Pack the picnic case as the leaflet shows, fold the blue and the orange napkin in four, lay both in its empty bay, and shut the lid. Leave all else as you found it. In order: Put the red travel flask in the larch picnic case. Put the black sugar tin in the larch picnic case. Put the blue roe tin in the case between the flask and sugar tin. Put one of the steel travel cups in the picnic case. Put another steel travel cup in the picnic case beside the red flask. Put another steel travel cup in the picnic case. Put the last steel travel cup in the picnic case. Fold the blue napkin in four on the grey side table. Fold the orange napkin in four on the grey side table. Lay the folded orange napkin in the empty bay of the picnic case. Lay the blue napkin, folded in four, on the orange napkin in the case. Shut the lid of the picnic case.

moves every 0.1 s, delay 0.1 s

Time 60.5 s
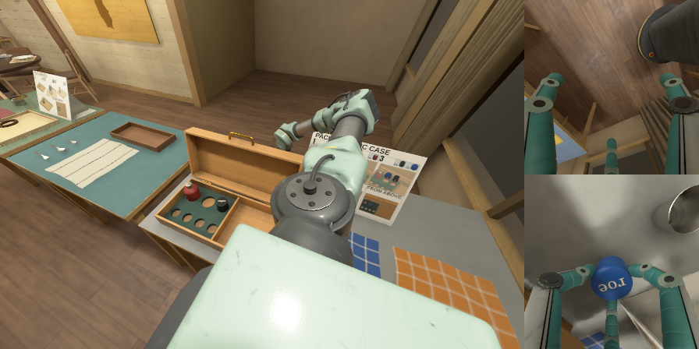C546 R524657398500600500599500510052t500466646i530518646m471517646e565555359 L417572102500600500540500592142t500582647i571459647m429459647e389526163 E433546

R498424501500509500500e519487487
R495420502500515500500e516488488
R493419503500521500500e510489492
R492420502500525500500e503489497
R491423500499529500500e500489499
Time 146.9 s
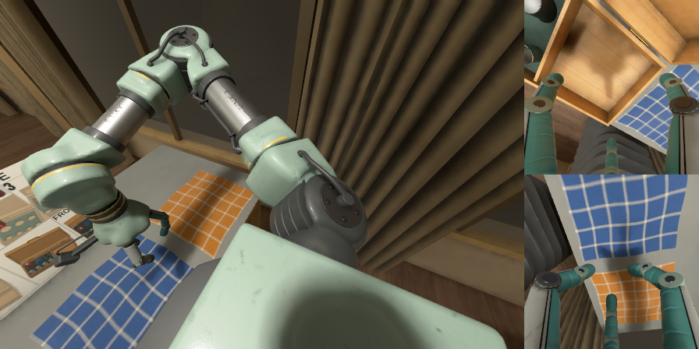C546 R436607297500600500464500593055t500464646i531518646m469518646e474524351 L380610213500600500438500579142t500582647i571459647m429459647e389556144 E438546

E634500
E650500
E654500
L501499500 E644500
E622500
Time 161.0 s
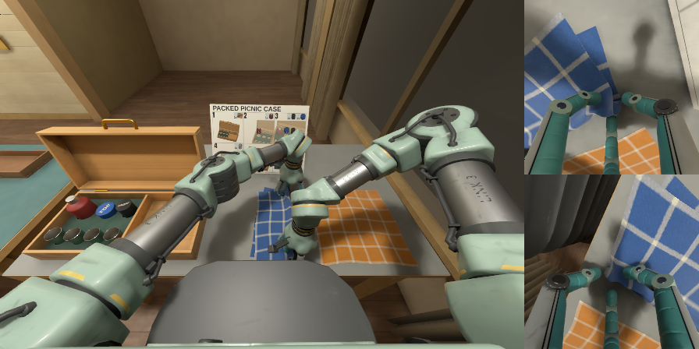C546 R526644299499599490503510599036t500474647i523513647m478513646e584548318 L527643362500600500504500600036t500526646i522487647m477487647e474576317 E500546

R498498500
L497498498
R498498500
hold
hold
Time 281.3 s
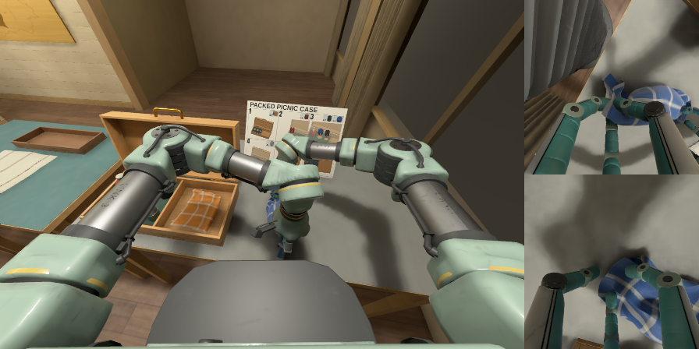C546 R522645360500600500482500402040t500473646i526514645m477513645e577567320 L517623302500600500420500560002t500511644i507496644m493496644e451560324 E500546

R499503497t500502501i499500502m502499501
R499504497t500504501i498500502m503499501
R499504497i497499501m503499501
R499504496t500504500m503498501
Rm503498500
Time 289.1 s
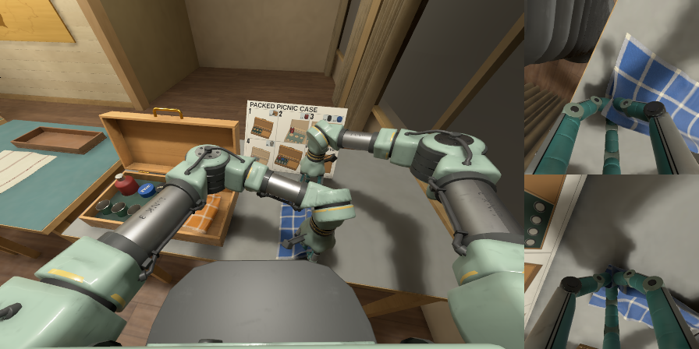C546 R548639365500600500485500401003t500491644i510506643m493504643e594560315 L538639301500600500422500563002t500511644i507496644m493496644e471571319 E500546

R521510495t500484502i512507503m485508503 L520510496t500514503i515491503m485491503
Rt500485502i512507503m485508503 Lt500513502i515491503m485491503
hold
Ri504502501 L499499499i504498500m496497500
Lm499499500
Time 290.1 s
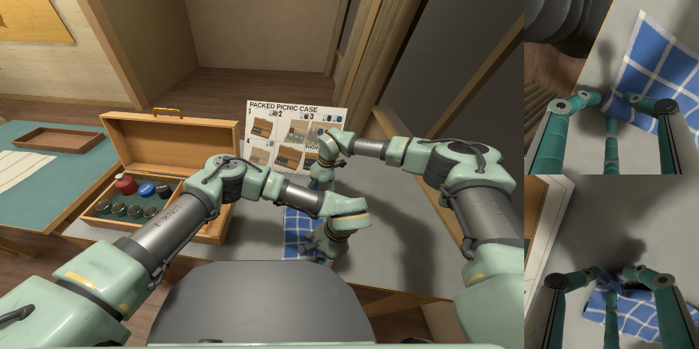C546 R556642363500600500484500401043t500470647i525514646m475514647e599562311 L546642299500600500422500563042t500530647i525486646m475485647e478574315 E500546

R498469477500530500500 L485469519500492500500
R498480473500536500500 L478480528500489500500
R498490473500537500500 L474489533500487499500
R498497472500539500500 L472497536500486499500i501499500
R498500470500542500500 L472500537500485499500
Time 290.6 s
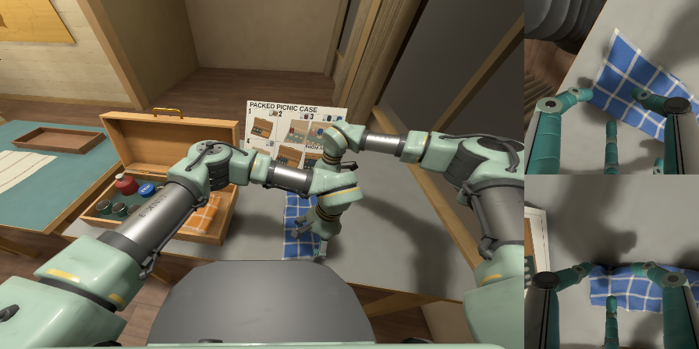C546 R556633355500600500447500415064t500460647i534520646m466520647e605558308 L539633309500600500415500552063t500540647i534481646m466480647e471567319 E500546

R498501467499546500500 L472501536500485500500
R499501467499547500500 L473501535500486500500
R499502466499548501500 L474501534500486500500
R498501467500547501500 L474501533500487500500
R498501468500545501500 L474501534500486500500
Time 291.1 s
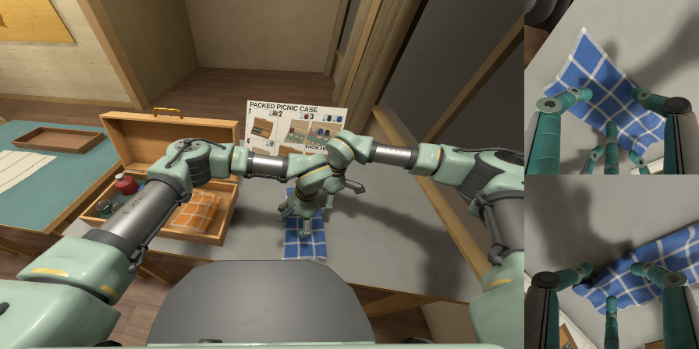C546 R555634341499600500405499469064t500460647i534520646m466520647e613563302 L528634325501600500405501533064t500540647i534480646m466480647e458568322 E500546

R498501471500541500500 L473501534500486500500
R499501476499534500500 L475501532500487500500
R498500482499525500500 L479501527500489499500
L486500517
R499499494500507500500
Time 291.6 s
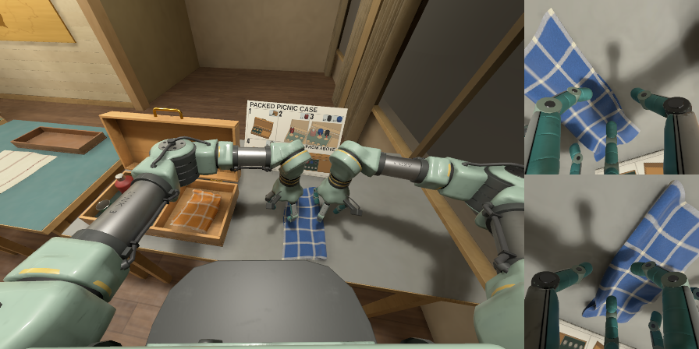C546 R555634333499600500401499513064t500460647i534520646m466520647e616567298 L519634337501600500401501516064t500540647i535480646m466480647e450568323 E500546

L497499502
hold
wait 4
R498498500 L498498499
hold
R498498500
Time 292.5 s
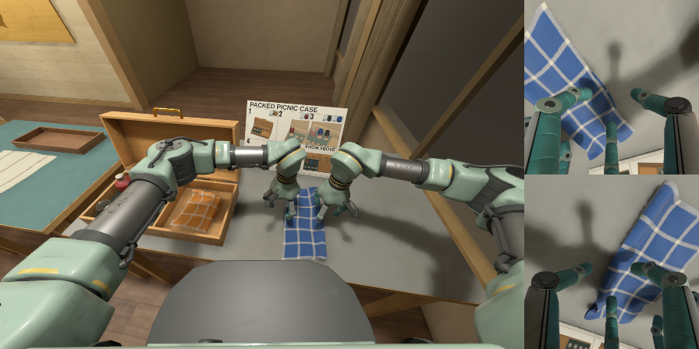C546 R555634332499600500401499515064t500460647i534520646m466520647e616567298 L519635338502600500401502516064t500540647i535480646m466480647e449568323 E500546

hold
hold
hold
R499508498500499501500 L503507496500499499500
R499517498 L507516494500498498500
R500526497500499502500 L510524492
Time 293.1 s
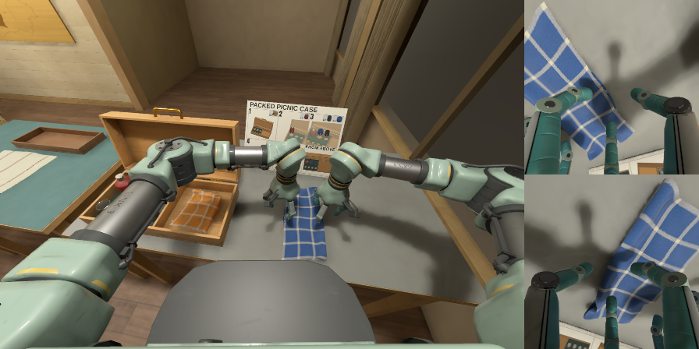C546 R555636333498600500401498515064t500460647i534520646m466520647e616569298 L520636337502600500401502515064t500540647i535480646m466480647e450570323 E500546

R500529497501499502500e500515496 L509526494500498498500
R500525497501499502500 L506525495
R500519497 L503521497
R499511498500499501500 L500514498
hold
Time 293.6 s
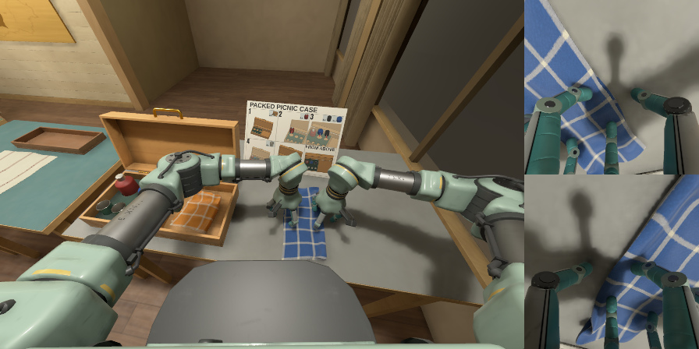C546 R555645332496600501401496514064t500460646i534520646m465520647e616573297 L522645336504600500401504513064t500540646i535480646m466480647e452577321 E500546

hold
hold
Rt500500501
Rt500502501i499499500m502499500 Lm500501500
R499504499t500503500i496498499m505498499 L500504499t500497500i496503499m505503499
R498504499t500506499i492495498m509495498 Lt500494499i492505498m509505498
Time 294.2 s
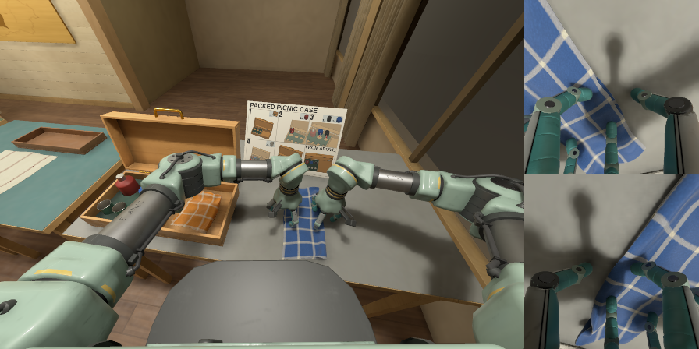C546 R555646333497600501401497513062t500461646i534519646m467519646e616573298 L522646337503600500401503513063t500540646i534480646m466480647e453577322 E500546

Rt500509498i489494497m511494497 L501504499t500492499i489506498m511507498
R497504499t500507499i494496499m506496499 Lt500493499i494504499m506504498
Rt500509499i493496499m506496499 L502504498t500490499i493504499m507504498
R496503499t500505500i498499500m502498500 L502503498t500493500i497502500m502501500
Rt500508499i495497499m505497499 L502503498t500491499i495503499m505503499
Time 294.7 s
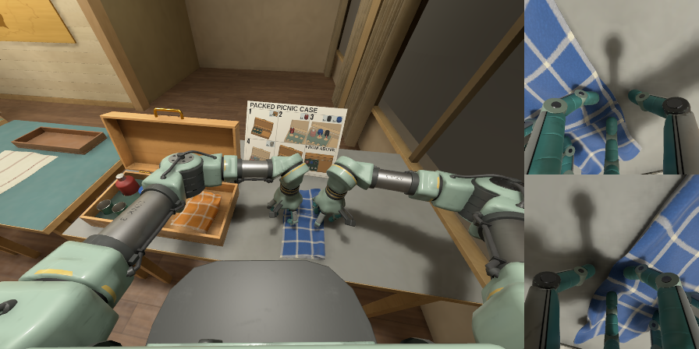C546 R555646333497600500401497513042t500466645i523513644m477513644e616573298 L523646337503600500401502513042t500533645i524486644m477487644e453577322 E500546

R496503499t500505500i498499500m502499500 L502503498t500495500i498501500m502501500
R496503498t500507499i496498499m504498499 Lt500493499i495503499m505503499
Rt500504500i499500500m501499500 L502503498t500496500i498501500m502501500
R496503498t500506500i496498499m504498499 Lt500493499i496502499m504502499
Rt500503501i499500501m501499501 L502503498t500496500i499500500m501501500
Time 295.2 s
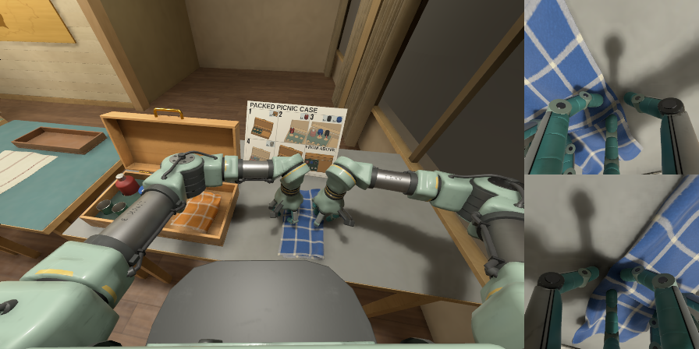C546 R554646333497600500401497513034t500471644i520512644m480511644e616574298 L523646337503600500401503513033t500528644i520489644m481489644e454577321 E500546

R496503499t500505500i497498499m503498499 Lt500494499i496502499m504502499
Ri499499500m501500500 L502503498t500498501i499501501m501500501
R496503499t500506499i496498499m504498499 Lt500496500i497502500m503502500
R496503499t500503501i499500501m501500501 L502503498t500498501i499500501m500500501
Rt500504500i497498500m503498500 Lt500495500i496502499m503502499
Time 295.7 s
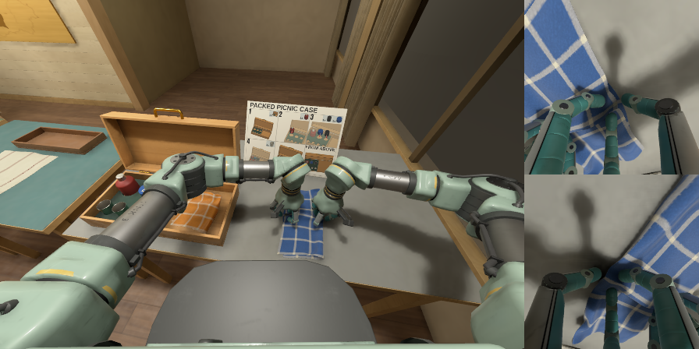C546 R554646333497600500401497513026t500476644i517510643m483510643e615574298 L524646337503600500401503513025t500524644i517491644m484491644e454577321 E500546

R496503498t500502501i500500501m501500501 L502503498t500497500i499500500m501501500
Rt500505500i496498499m504498499 Lt500495500i496502499m504502499
R496503498t500503501i499499500m501499500 L502503498t500498500i499500500m501501500
R496503499t500505499i496498498m504498498 L502503498t500495500i496502499m504502499
R496503499t500505499i495497498m505497498 L502503498i496502499m504502499
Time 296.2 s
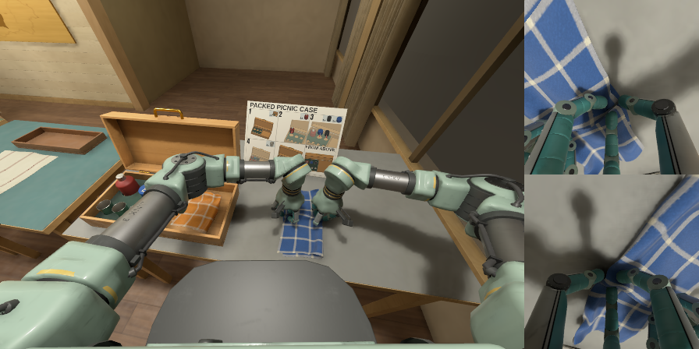C546 R553646333496600500401496513020t500479644i514508643m486508644e615574298 L524646336503600500401503513019t500520644i514492643m487492643e455577321 E500546

R496503499500500501500 L502503498t500496500
Lt500497500i496502499m503502499
R496502499t500502501i498499500 L502502498t500497500m503502499
Rt500502501i498499500m502499500 L502502498t500497500
L502502498i498501499
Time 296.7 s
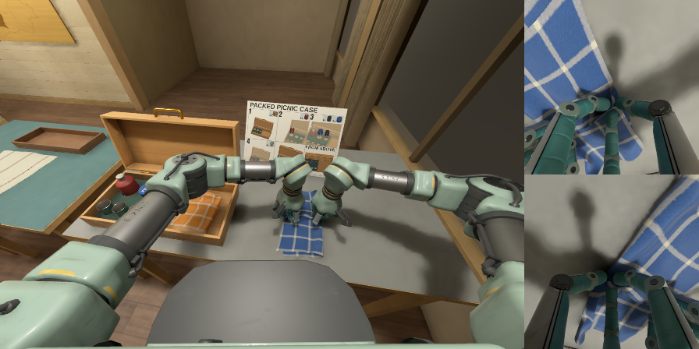C546 R552646333496600501401496513010t500484643i510506642m490506642e614574299 L525646336503600500401503513008t500514643i509494642m491495642e455577321 E500546

R496502498t500502500i498499499m503498499 L502502498t500498500m502501500
Rt500503500i497498499 Lt500498500i498502499
R496502498 L502502498
R497502499 Lt500497500i497502499m502501499
R497502499t500503500m503498499 L502502498
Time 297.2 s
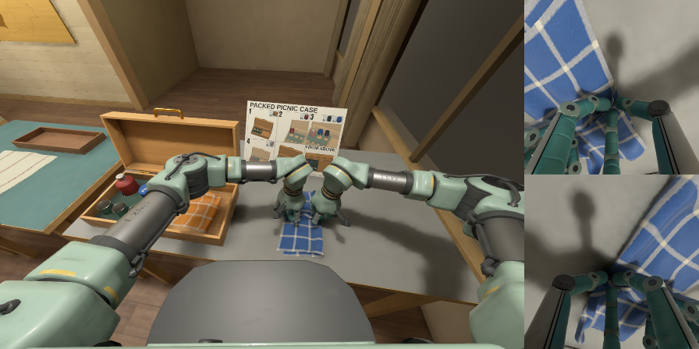C546 R552646333496600501401496513008t500485643i509505642m491505642e614574299 L526646336503600500401503513007t500514643i509495642m492495642e456577321 E500546

Lm503502499
hold
Rt500503499i497498499m504498499 Lt500497499i496502499
hold
Rt500504499
R498503498 Lt500496499
Ri496498498 Lm504502499
R499503498
R502502498t500501500i500501500m500499500 Li496502498
R504502498t500494502i507505503m493504503 Lm504502498
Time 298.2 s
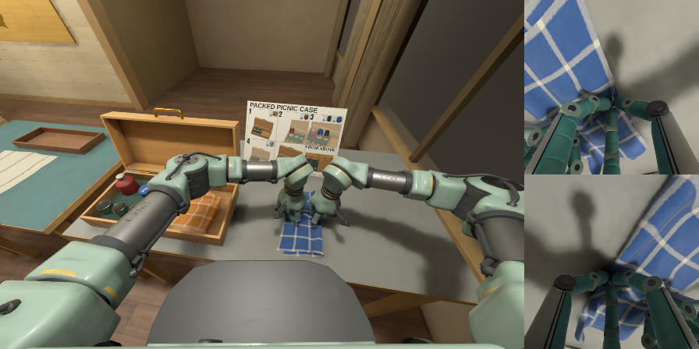C546 R551646333496600501401496513007t500486644i509505643m491505643e614574299 L526646336504600500401504513006t500514644i509495643m492496643e456577321 E500546

R505502498t500490503i512507504m488507504
R505501498t500489503m488506503 Lt500496499
Rt500485503i514507503m485508503
R503502498t500487503i512506502m487507502
Rt500483503i515507502m485508502 Li495503498
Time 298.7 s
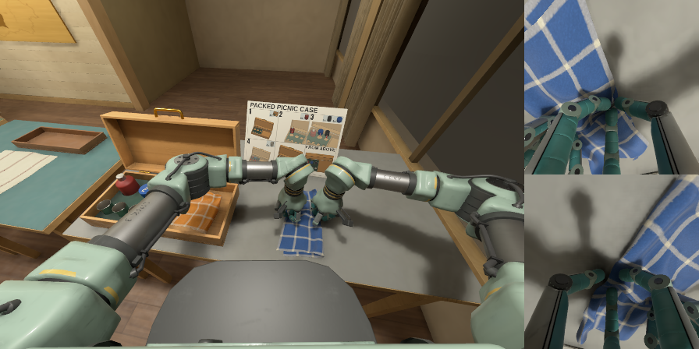C546 R553646333495600501401495513029t500478645i519512646m480512646e615574298 L526646336504600500401504513006t500513644i509495643m492495643e456577321 E500546

R503503498t500484503i513507502m487507502
R503503498t500482502i513507501m488506501 Lt500495499
Rt500482502i512507500m489506500
R503503498t500483502m491504500
R503503498t500483501i509505499m491504499 Lm505503498
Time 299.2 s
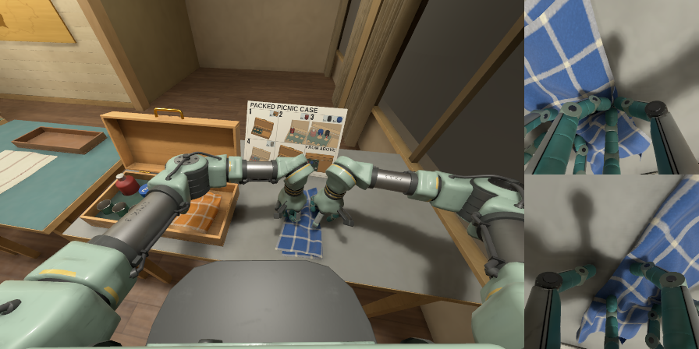C546 R554646333496600501401496513061t500465646i535520647m465520647e616574298 L526646336504600500401504513006t500513644i509495644m492495643e457577321 E500546

R504503498i505503500m497501500 Li494503497
Rt500495501i499500500m501500500
R504503498t500506500i491495499m509495499 L501500498t500495498
R504502498t500512499i486492498m513493498 L501497498
R504497498t500512499i487492498m513493498 L500494498
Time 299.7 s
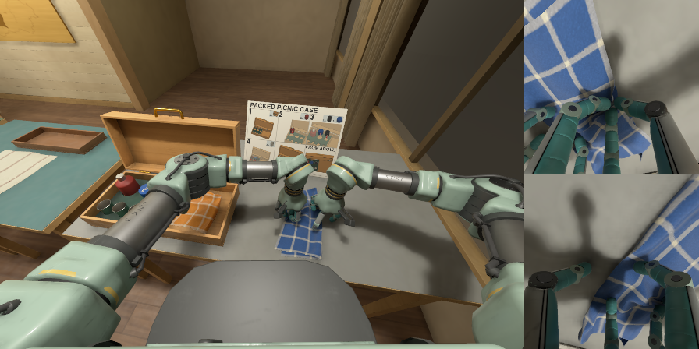C546 R555646333497600500401497513061t500462646i534519646m467519646e616573297 L526646336504600500401504513005t500513645i509495644m492496643e456577321 E500546

R504489497t500510499i491495498m509495498 L500490499i494504497
R509478497t500494502i505503502m494504502 L501488499t500495498m505503497
R515469496t500490502 L505488498
R519469495m492505502 L510490496500500502500m506503497
R519474495t500497500 L514494496501499503500
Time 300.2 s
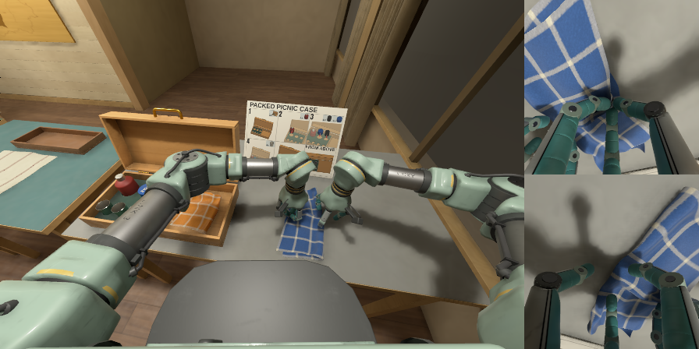C546 R559638331496600501401496513062t500461647i533519647m467519647e620569293 L528643335504600500401504513005t500511644i509494644m492496644e457575321 E500546

R514484496 L515500497i493504496
R507491498 L513506497
L508510498
L503511498
L500509499500501500500
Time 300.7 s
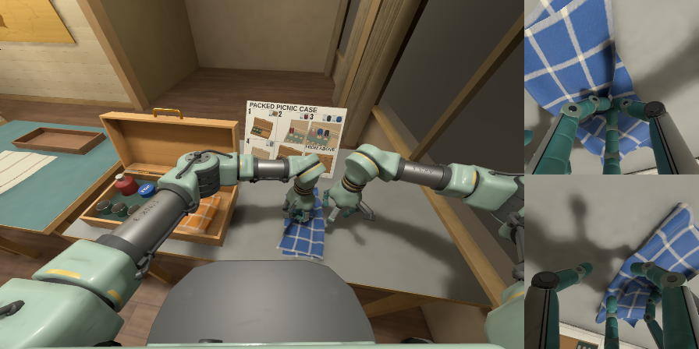C546 R562635331495600500401495513063t500460647i534520647m466520647e622567291 L532644335501600500401501512004t500511644i509494644m492496644e463575320 E500546

L499506499
L496504499t500499499i498502498m501500499
L493502499t500505501i504498501m495496502
L492502500t500511502i511494502m488491503
Lt500510503i510495503m489492504
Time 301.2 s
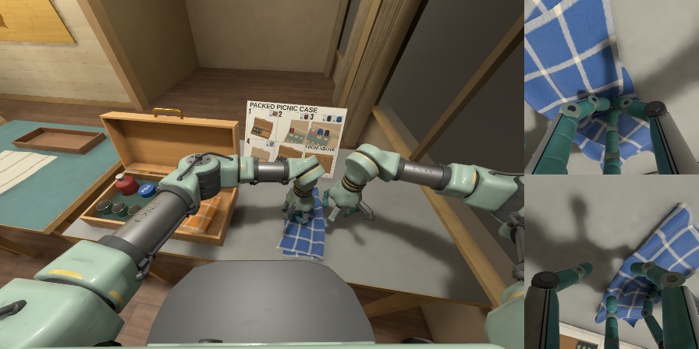C546 R563635331495600500401495513063t500460647i534520647m466520647e623567291 L531646335501600500401501514009t500513644i511493644m490495644e462576320 E500546

L494501500t500516503i515492503m484490503
Li512494503m487492503
L495502499t500518502i515492502m483491502
Lt500515502i513493502m486492502
L495503499t500516502i514492502m485492501
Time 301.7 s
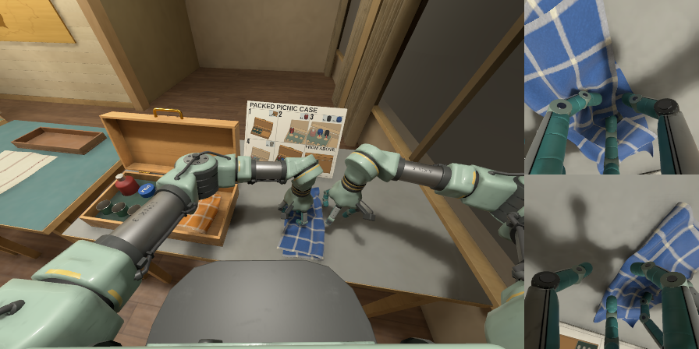C546 R563635331495600500401495513063t500460647i534520647m466520647e623567291 L531646335501600500401501514042t500529646i525486646m475485646e462576320 E500546

Lt500515501i514492501m486492500
L495503499t500513501i512493501m489494500
L495503499t500513501i512493501m491495500
L495503499t500506501i505498501m496498501
L495503499t500496500i495503500m506504500
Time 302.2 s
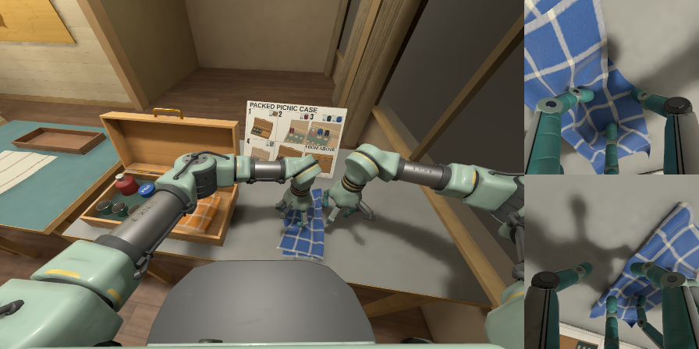C546 R562635331495600500401495513063t500460647i534520647m466520647e623567291 L530646335501600500401501513065t500540646i533480646m463478646e461576320 E500546

L495503499t500490499i489507498m512508498
L495501499t500489498i487508497m514508497
L497495499t500494499i493505499m508505499
R497499500 L495485499t500497500
R490498500 L483470501500499498500t500499501i500500501
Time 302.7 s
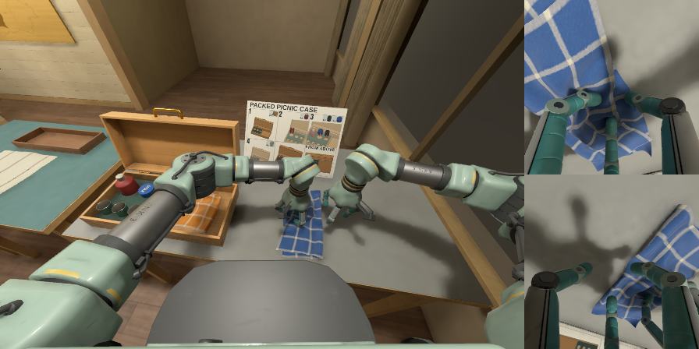C546 R563635331495600500401496513063t500460647i534520647m466520647e623567291 L529646335501600500401501513040t500530645i522487644m475485644e460576320 E500546

R483498501 L471461503500499497500t500507502i510494502m493496502
R484498501 L472467503t500511502i512493502m491495502
L482480501499500498500
R496499500 L493492499t500505500
hold
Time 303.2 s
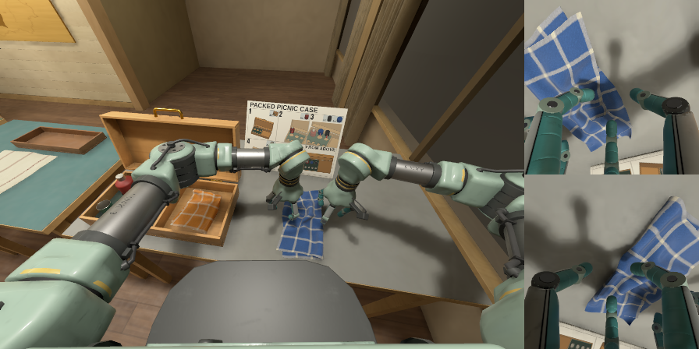C546 R558634331496600500401496513063t500460647i534520647m466520647e621567294 L521635336504600500401504513062t500540647i533481646m467481647e451569323 E500546

Li501499500
hold
hold
L498499499
L498499499
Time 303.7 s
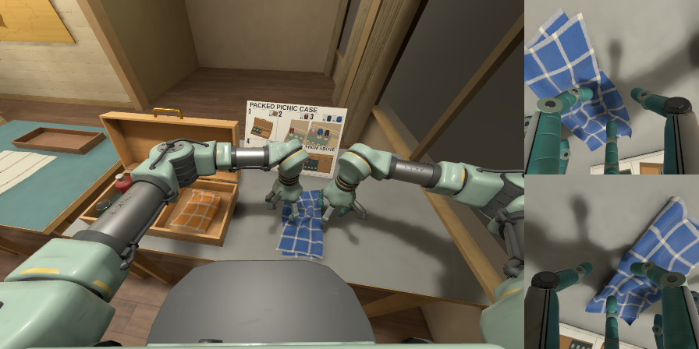C546 R558635331495600500401495513063t500460647i534520647m466520647e620567294 L521634336504600499401504513063t500540647i534480646m466481647e450569323 E500546

hold
hold
R495503499t500501500i499499500m501499500 L499503500501504500500t500495500i496502500m504503500
R491508499500501499500t500504500i494497499m506497499 L498507501501508500500
R489512499t500502500i499499500m501499500 L498512502501511500500t500495500i496502500m504502500
R489513499500502499500 L498514502500512501500t500495500i496503500m505502500
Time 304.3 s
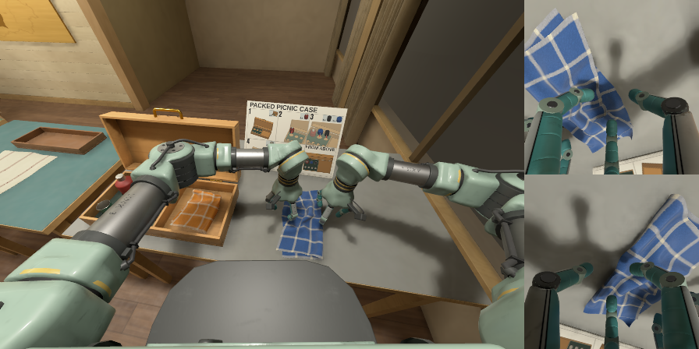C546 R557636331496600500401496514058t500462647i532518647m468519646e619568295 L521636337504600500402504517056t500536647i531482646m469483647e450570323 E500546

R491514499i502501500 L499516501500511501500t500495500i496503500m504502500
R494515499501501499500 L499517500500509501500t500499500i499501500m501501500
R496517499 L499518499t500496499i494503499m506503499
R497517499 L499518499t500499500i498501500m501500500
R498515500 L499515499t500496499i496502499m504502499
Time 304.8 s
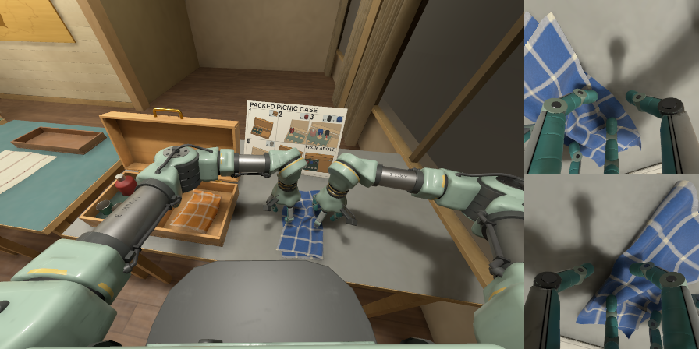C546 R554643332497600501401497515060t500462647i533519647m467519647e616573297 L521644337502600499405503530043t500530646i526485646m475485646e451574322 E500546

R499512499 L499512499t500500501i501500500m499499500
L499507499
Lt500502501i502499501
hold
hold
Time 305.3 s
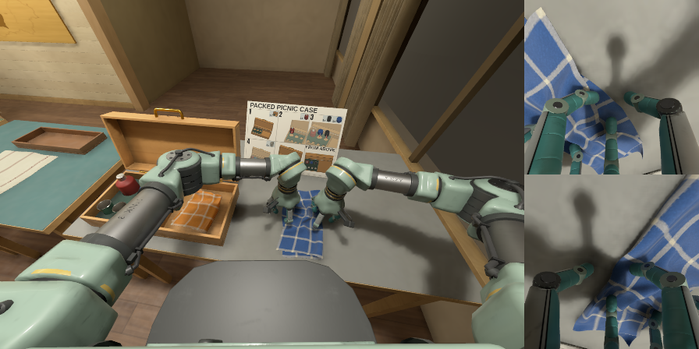C546 R554646332498600501401497515060t500462646i533519646m467519647e616574298 L521646338502600500405502530043t500529646i525486646m475485646e452575322 E500546

R499504499t500501500i498499500m503499499 L500505499t500500501i499500500m501501499
Rt500505499i493496499m507496498 Lt500496499i495503498m506504498
R498504499t500508498i489494497m511494497 Lt500493498i491505497m510506497
Rt500506499i493496499m507496499 L501504498t500495499i494503499m506504499
R497503500t500508499i493496498m507496498 L502504498t500494499i494503498m506503498
R497503500500500501500t500505500i498499500m502499500 L502503497t500497500i498501500m501501500
